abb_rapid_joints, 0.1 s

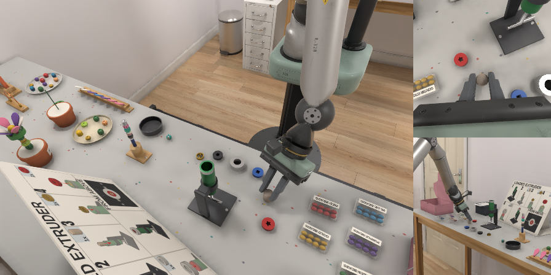R joints -12 40 6 108 -78 22 -73, 621 113 43, 49 -16 -86, -32 -95 0, 22. Torso joints 505. Camera 946 191 611, -53 -41 -74, -52 85 -9
MoveAbsJ [-12.5,40.4,6.5,108.3,-78.0,21.9,-72.8], vmax, fine, tool0;
g_MoveTo 22.4;
Set_torso [505.3];

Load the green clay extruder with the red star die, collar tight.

MoveAbsJ [-9.4,37.1,9.7,108.8,-73.2,22.9,-80.8], vmax, fine, tool0;
g_MoveTo 19.0;
